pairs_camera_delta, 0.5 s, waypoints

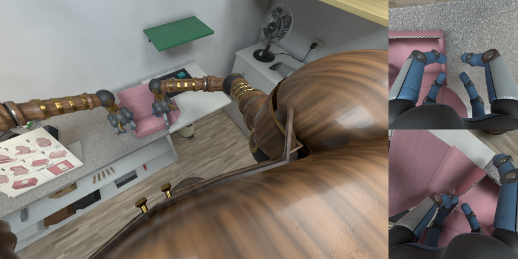R -215 -114 970, -2 44 90, -96 23 -13, 23, tips 0 3 173, 116 0 176, 0 45 179, -15 1 181. L -445 -22 869, -7 44 89, -33 83 -44, 57, tips 0 37 179, 34 1 177, 2 -39 179, -37 0 178. Base. Camera 849, 0 -47 -88

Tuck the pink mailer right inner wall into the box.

R: position x=+18 y=-21 z=-72 rotation rx=-0.1 ry=+0.0 rz=+0.0 grip=-1 thumb thumb_x=+0 thumb_y=+1 thumb_z=+0 index index_x=+0 index_y=+0 index_z=+0 middle middle_x=+0 middle_y=+0 middle_z=+0 ring ring_x=+2 ring_y=+0 ring_z=-1 | L: position x=-4 y=+3 z=+7 rotation rx=-0.2 ry=-2.2 rz=+0.5 grip=+2 thumb thumb_x=+0 thumb_y=+0 thumb_z=+0 index index_x=+29 index_y=-13 index_z=+9 middle middle_x=-3 middle_y=-2 middle_z=+1 | base forward=+0 left=+0 turn_left=+0.0
